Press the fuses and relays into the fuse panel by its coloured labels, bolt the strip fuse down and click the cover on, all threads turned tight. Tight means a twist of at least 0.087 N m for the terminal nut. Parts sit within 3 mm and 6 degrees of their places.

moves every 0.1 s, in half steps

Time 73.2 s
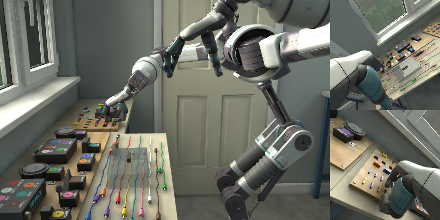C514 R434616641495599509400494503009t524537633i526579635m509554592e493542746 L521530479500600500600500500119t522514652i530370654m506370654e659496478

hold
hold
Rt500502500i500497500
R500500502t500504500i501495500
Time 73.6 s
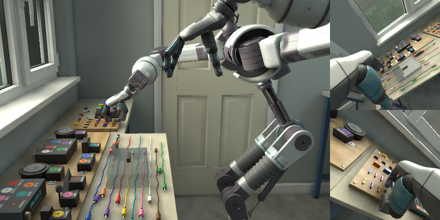C514 R434616641495599509400494502008t524538633i526578635m509554592e493542746 L521530479500600500600500500119t522514652i530370654m506370654e659496478

R500500504
Rt500503500i501495500
R500500502t500498500i500495500
R498500502i500495500
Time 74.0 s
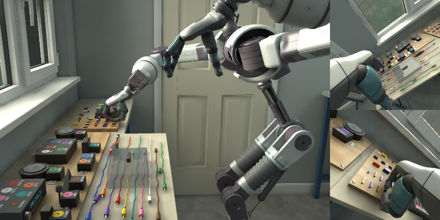C514 R434615642495599509400494503004t524539633i527573636m509554592e493542747 L521530479500600500600500500119t522514652i530370654m506370654e659496478

R498502504t500501499i500498499
Rt500504498i500498498m500500498
R502496502t500507498i500497498m500500496
R500490500t500506499
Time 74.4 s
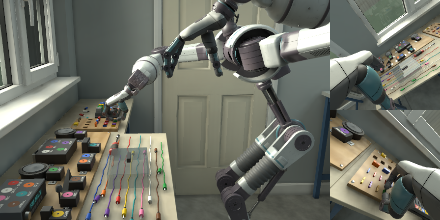C514 R434615642495599509400494503004t524539633i527572636m509554590e493542747 L521530479500600500600500500119t522514652i530370654m506370654e659496478

R500482500i501496498m500500496
R500476500t501506498i501495497m500500497
R500460508t501506498i501494497m500500496
R497448520t501505498i501495498m500500496e511468523
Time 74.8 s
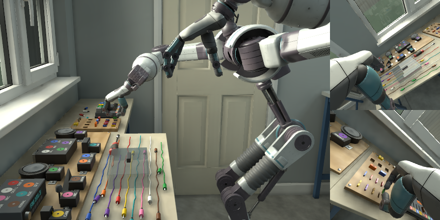C514 R434608643494599509400494502003t524540633i527572636m509555585e494540748 L521530479500600500600500500119t522514652i530370654m506370654e659496478

R491456554m500500496e529466544
R487474585m500500496e550474565
R485490605t500506498m500500496e564484574
R485496609m500501497e570490574
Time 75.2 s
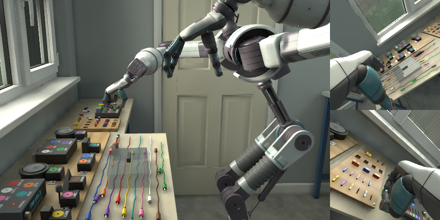C514 R431603661495599509400494502003t524540634i527572636m509555580e503534760 L521530480500600500600500500119t522514652i530370654m506370654e659496478

R483500609m500501498e572492571
R483500609i501494497e570490562
R483500609500500498500t501507497i501493496e571490558
R485500609t501508497i501492496e569488552
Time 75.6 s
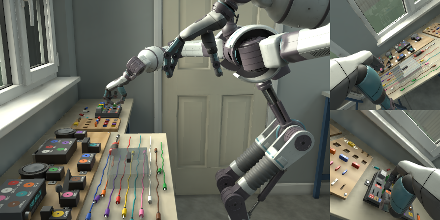C514 R427603685495599509400495502003t524540634i527572636m509556579e518532774 L521530479500600500600500500119t522514652i530370654m506370654e659496478

R485500605t501509496i502491495
R486500597t501510495i502490495
R490510566t501511495
R494520534
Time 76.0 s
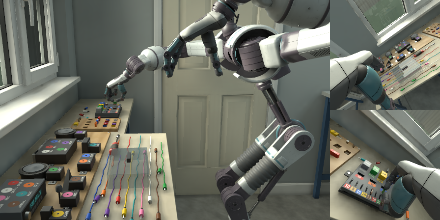C514 R425604702496600509400495502003t524540634i527572636m509556579e530531782 L521530480500600500600500500119t522514652i530370654m506370654e659496478

R497518512
Rt501507497i501492496m500500499
Rt501505498i501495497
hold
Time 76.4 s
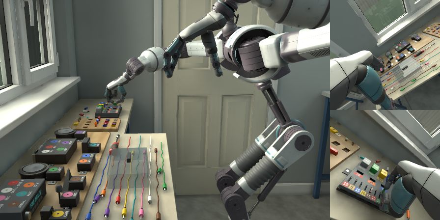C514 R425606703495600509400495502003t524540634i527572636m509556578e531532783 L521530479500600500600500500119t522514652i530370654m506370654e659496478

hold
hold
R500510500
R502518502
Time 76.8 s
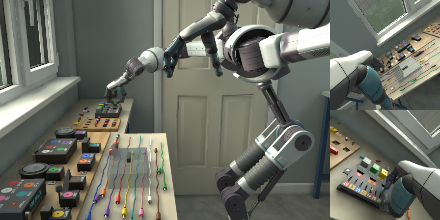C514 R425607703495599509400495502003t524540634i527572636m509556578e531532782 L521530479500600500600500500119t522514652i530370654m506370654e659496478

R502520502
R500514500
R500508500
Re500496500
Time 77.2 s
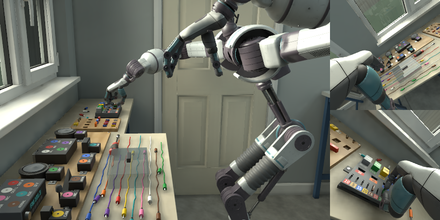C514 R425609703495599509400495502003t524540634i527572636m509556578e530533782 L521530479500600500600500500119t522514652i530370654m506370654e659496478

Rt501506497i501494497
Rt500507497
hold
Ri501493497
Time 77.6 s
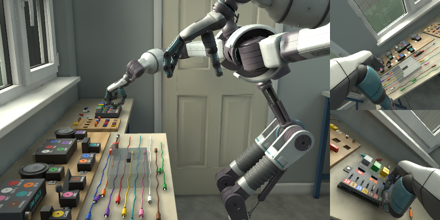C514 R425609703495599509400495502003t524540634i527572636m509556578e530533782 L521530479500600500600500500119t522514652i530370654m506370654e659496478

R500504500t501511495i502489495m500500501
R500508502t502514493i503487493
R500512502t502515493i503486493
R500516502
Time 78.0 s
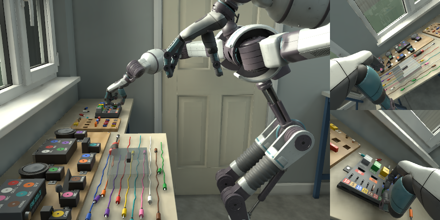C514 R425610704495599509400495502003t525540633i528572636m509556579e530533782 L521530479500600500600500500119t522514652i530370654m506370654e659496478

R500520502
R500522504
R500522504
R498522502
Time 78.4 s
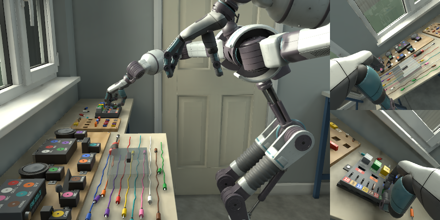C514 R425611704495599509400495502003t524540633i528572636m509556579e531534782 L521530479500600500600500500119t522514652i530370654m506370654e659496478

R498524502
hold
R500516502
R500504500
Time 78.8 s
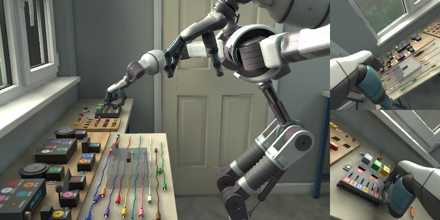C514 R425611704495600508400495502003t524540633i528572636m509556579e531534782 L521530479500600500600500500119t522514652i530370654m506370654e659496478

R500498498
hold
hold
R498498500t501511495i501489494
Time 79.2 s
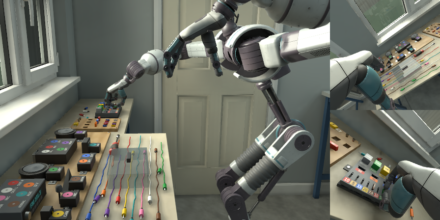C514 R425611704495600509400495502003t524541634i528572636m509556579e531534782 L521530479500600500600500500119t522514652i530370654m506370654e659496478

R498496500t500504498i500496498
R498494500t500499500i500501500
R498488500
R500478500t500498500i500502500e502488502
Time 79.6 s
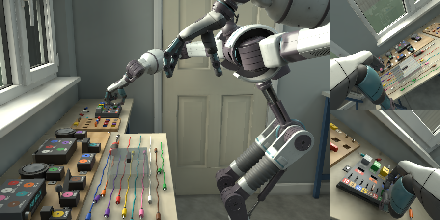C514 R425609704495599509400495502004t524540634i528573636m509556579e531533782 L521530480500600500600500500119t522514652i530370654m506370654e659496478

R502476496t500498500i500504500m500499503e498484500
R503476476t500495499i499507499m500499507
R507478450t500497499m500498509
R511486419t500499500m500499509
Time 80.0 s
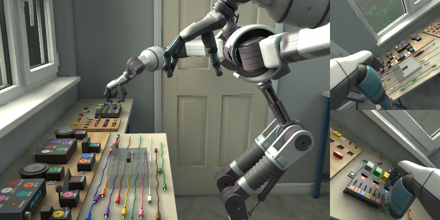C514 R426604697495599509400495502010t524536633i527579635m509554587e528531781 L521530480500600500600500500119t522514652i530370654m506370654e659496478

R512496397i499501500m500500507e436506458
R513500385e427504449
R515500383t500501500e425506443
R517502385e426510437
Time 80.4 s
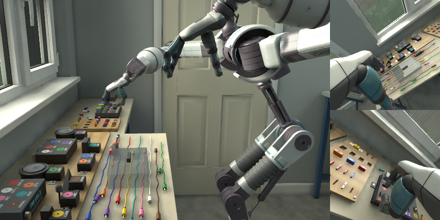C514 R429604672495599509400495502010t524537633i526580636m509554592e514533771 L521530479501600500600499500119t522514652i530370654m506370654e659496478

R515502385m500500501e424510429
R515500385e426512425
R515500385e429512419
R515500387500500502500e433510418
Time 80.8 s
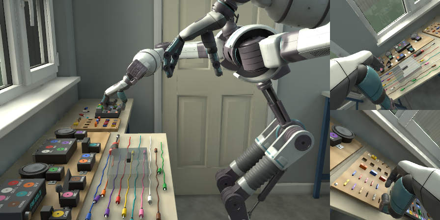C514 R433604648495599509400495502009t524537633i526580636m509554593e498535754 L521530480501600500600499500119t522514652i530370654m506370654e659496478

R514502397e441512418
R510516431e463516446
R504526466e484516473
R500522492
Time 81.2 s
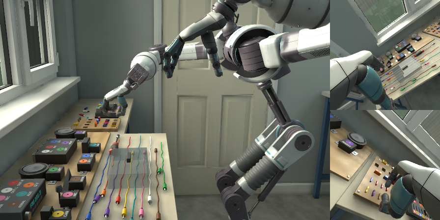C514 R435608635495599509400494503009t524537633i526580636m509554593e489538742 L521530479501600500600499500119t522514652i530370654m506370654e659496478

R500508500
hold
hold
R500516500
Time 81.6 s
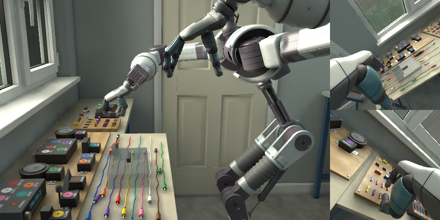C514 R435608635494599509400494502009t524537633i526580636m509554593e489539742 L521530479500600500600500500119t522514652i530370654m506370654e659496478

R500530500
R502536500
R500532500
R500520502
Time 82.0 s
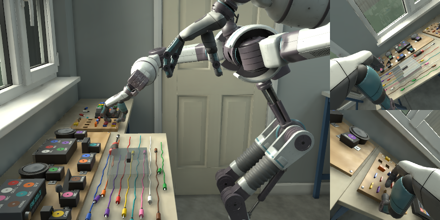C514 R435615635495599509400495502009t524537633i526580636m509554593e489543741 L521530480500600500600500500119t522514652i530370654m506370654e659496478

R500506500
R500500500
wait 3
Ri500499500
R500498502
hold
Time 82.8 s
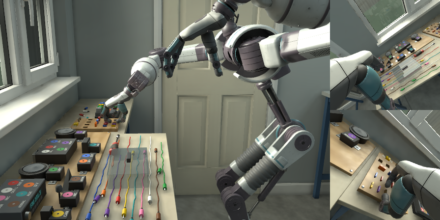C514 R435615635495599509400494502009t524537633i526579635m509554593e490544741 L521530479500600500600500500119t522514652i530370654m506370654e659496478

hold
hold
Rt500503500i500496500
R500500502t500504500i500495500
Rt500504500i501495500
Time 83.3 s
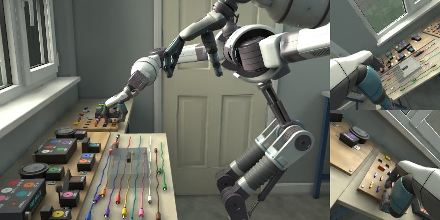C514 R435615635495599509400494502004t524540634i526575636m509554593e490543741 L521530479500600500600500500119t522514652i530370654m506370654e659496478

R500500504t500503500i501495500
Rt500498500i501495500
R500502502t500500499i500499499
R500502502t501504497i501496497m500500497e500492502
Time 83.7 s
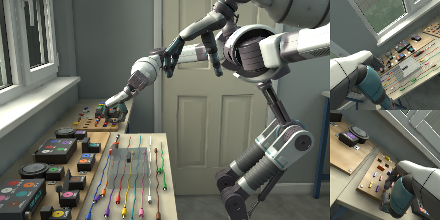C514 R435615636495599509400494502004t524539633i527572636m509554593e490543742 L521530479500600500600500500119t522514652i530370654m506370654e659496478

R500500504t501509496i501494496m500499496
R500494502t501510496i501492496
R500490500t501510496i501491496m500500496
R500484500t501510496i502490496m500500496
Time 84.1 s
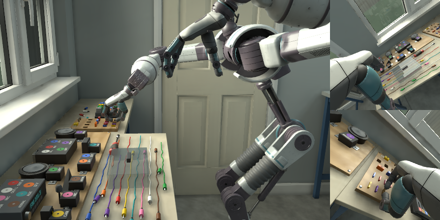C514 R435614636495599509400494502002t524540633i527573636m509554588e490542742 L521530479500600500600500500119t522514652i530370654m506370654e659496478

R500476500i502490495m500500496
R500462506m500500496
R497450518m500500496e507470518
R491456548e522468537
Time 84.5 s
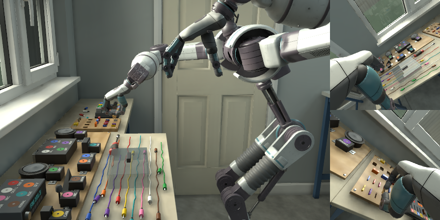C514 R434605639494599509400494502002t524540633i527572636m509554583e491538744 L521530479501600500600499500119t522514652i530370654m506370654e659496478

R485470575m500500497e540474561
R482486595e554484571
R482496601m500501498e560490572
R482500603e564490570
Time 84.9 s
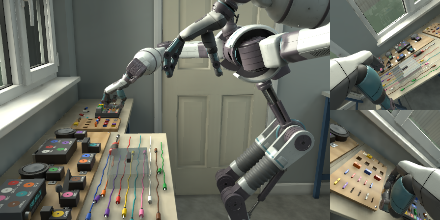C514 R430603659495599509400494502003t524540633i527572636m509554580e501534758 L521530480500600500600500500119t522514652i530370654m506370654e659496478

R482500601e564488566
R482500597m500502498
R485504587
R488512559
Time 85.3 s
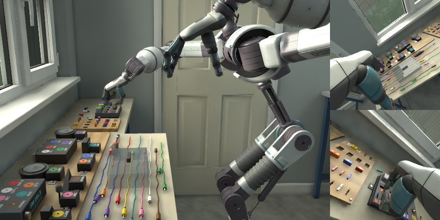C514 R426603679495599509400494502004t524540633i527572636m509556578e514533771 L521530480500600500600500500119t522514652i530370654m506370654e659496478

R494520530
R497516510
hold
hold
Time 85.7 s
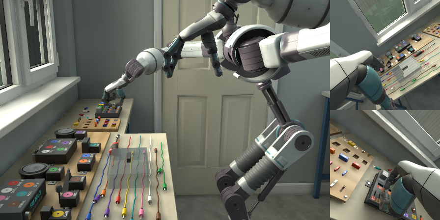C514 R426606681495599509400494502004t524540633i527572636m509556578e517534773 L521530479500600500600500500119t522514652i530370654m506370654e659496478

hold
R502510500
R502520500
R500520500e498504498
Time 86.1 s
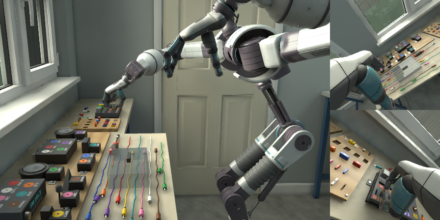C514 R426608681495599509400494502004t524540633i527572636m509556578e517535773 L521530480500600500600500500119t522514652i530370654m506370654e659496478

R500514500e498500498
R500508500e498500498
R500504500500500498500
R500502500
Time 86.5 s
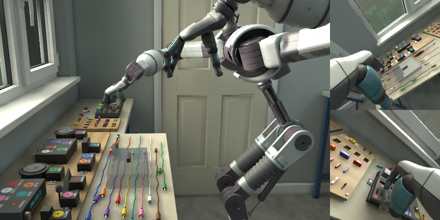C514 R426609681495599509400495502004t524540633i527572636m509556578e516535772 L521530479500600500600500500119t522514652i530370654m506370654e659496478

hold
Rt501512495i502488493
R500506502t501514494i502487492
R500510502i503486492
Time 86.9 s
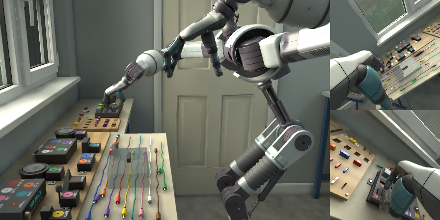C514 R426610681495599509400495502004t524540633i527572636m509556578e516535772 L521530479500600500600500500119t522514652i530370654m506370654e659496478

R500514504
R500516504
R500520504
R500524504
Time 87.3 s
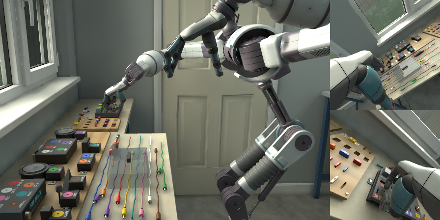C514 R426610681495599509400495502004t524540633i527572635m509556578e516535773 L521530479500600500600500500119t522514652i530370654m506370654e659496478

R500524504
R500526502
R500526502
R500518502
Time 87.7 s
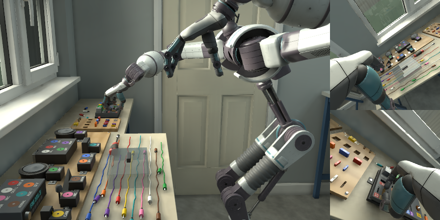C514 R426612682495600509400495503004t523540633i527572635m509556578e517536773 L521530479500600500600500500119t522514652i530370654m506370654e659496478

R500508500
R500496498
R500494498
hold
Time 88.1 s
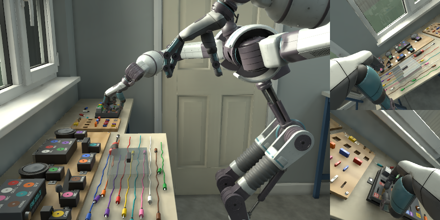C514 R426611682496600509400495502003t523540634i527572636m509556578e517536773 L521530480501600500600499500119t522514652i530370654m506370654e659496478

hold
Rt502511495i502490495
R500494500t501504498i501496498
R500492500t500499500i500501500
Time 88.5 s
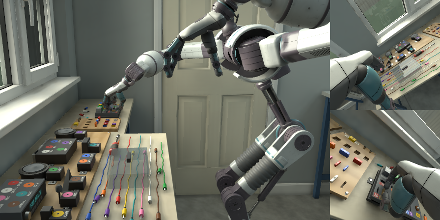C514 R426611682495599509400495502003t524541634i528572636m509556578e517536773 L521530480500600500600500500119t522514652i530370654m506370654e659496478

R500488498
R500478498t500498500e500484502
R502474496t500498500i499504500m500499503
R503474480t500496500i498507500m500499507
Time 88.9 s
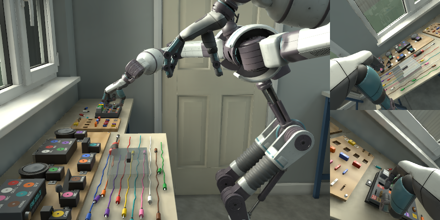C514 R426606681495599509400495502006t524539634i527575636m509556580e516534773 L521530479500600500600500500119t522514652i530370654m506370654e659496478

R507478458t501497500
R511486427t500499500i499503500m500500507e454502461
R516496401m500500507e437504444
R517502389t500501500m500500506e430504434
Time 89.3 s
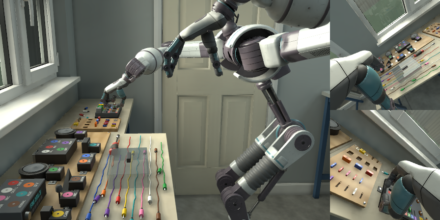C514 R429604664495599509400495502010t524537634i526579636m509555589e508534765 L521530480501600500600499500119t522514652i530370654m506370654e659496478

R517502389m500499505e430510426
R519500391e435512424
R519500393e439512422
R516500397e443510420
